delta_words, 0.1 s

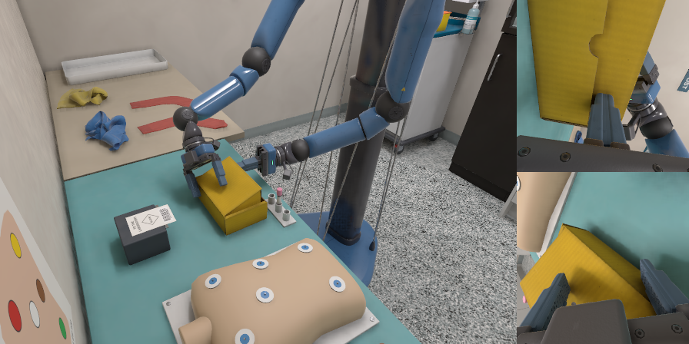R -144 631 798, 34 69 -64, -82 56 16, 94. L -61 626 897, -92 4 -40, -3 -100 -2, 0. Base. Camera 706, 0 58 81, 100 0 0

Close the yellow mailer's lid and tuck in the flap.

R right 3 down 12 away 2 tipaway 1 tipleft 1 close 1 L right 5 up 3 away 3 tipaway 0 B500500500
